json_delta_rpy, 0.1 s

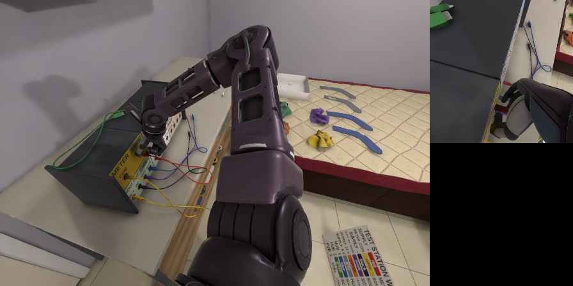R 461 -319 935, 34 62 -70, 7 -76 -64, 12, tips 14 22 90, 14 58 92, 5 36 61, -8 34 52, -18 33 48. Base. Head -65 44. Camera 85 -77 1368, 30 -64 -70, -91 -42 0

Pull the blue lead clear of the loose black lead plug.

{}
